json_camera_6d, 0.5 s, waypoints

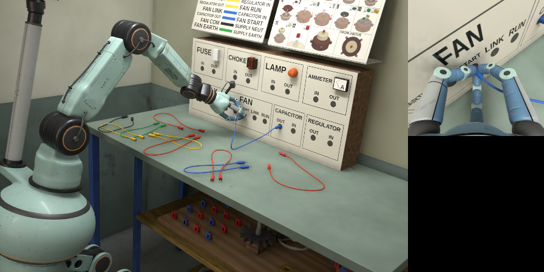R 154 -90 1886, 81 40 43, -14 85 -51, 6, tips 0 -8 142, 9 8 145, -10 8 145. Base. Camera 630, 7 -94 -34
{"arm": {"position": [0.154, -0.090, 1.886], "rotation": [0.568, -0.353, -0.744, -0.145, 0.847, -0.512], "gripper": 0.006, "thumb": [0.000, -0.008, 0.142], "index": [0.009, 0.008, 0.145], "middle": [-0.010, 0.008, 0.145]}, "base": [0.000, 0.000, 0.000]}

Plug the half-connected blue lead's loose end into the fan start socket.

{"arm": {"position": [0.152, -0.088, 1.882], "rotation": [0.568, -0.353, -0.743, -0.142, 0.847, -0.511], "gripper": 0.000, "thumb": [0.000, -0.002, 0.138], "index": [-0.005, -0.002, 0.136], "middle": [0.005, -0.003, 0.136]}, "base": [0.000, 0.000, 0.000]}
